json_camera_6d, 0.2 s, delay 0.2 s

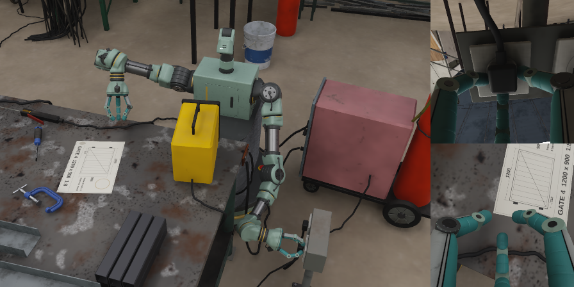R -407 -111 1852, 1 100 10, -95 -2 32, 34, tips 0 -25 147, 21 12 146, -22 13 147. L 361 429 1839, 96 27 -9, 17 -26 95, 31, tips 0 30 145, 16 -19 143, -14 -7 141. Camera 2003, 1 -75 -66
{"right": {"position": [-0.407, -0.111, 1.852], "rotation": [-0.316, 0.096, -0.944, -0.949, -0.018, 0.315], "gripper": 0.034, "thumb": [0.000, -0.025, 0.147], "index": [0.021, 0.012, 0.146], "middle": [-0.022, 0.013, 0.147]}, "left": {"position": [0.361, 0.429, 1.839], "rotation": [-0.232, 0.928, 0.292, 0.166, -0.258, 0.952], "gripper": 0.031, "thumb": [0.000, 0.030, 0.145], "index": [0.016, -0.019, 0.143], "middle": [-0.014, -0.007, 0.141]}}

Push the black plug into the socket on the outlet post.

{"right": {"position": [-0.407, -0.111, 1.852], "rotation": [-0.316, 0.096, -0.944, -0.949, -0.018, 0.315], "gripper": 0.034, "thumb": [0.000, -0.025, 0.147], "index": [0.021, 0.013, 0.147], "middle": [-0.022, 0.013, 0.147]}, "left": {"position": [0.361, 0.430, 1.841], "rotation": [-0.235, 0.927, 0.291, 0.164, -0.258, 0.952], "gripper": 0.058, "thumb": [0.000, 0.036, 0.146], "index": [0.031, -0.018, 0.147], "middle": [-0.036, -0.022, 0.147]}}
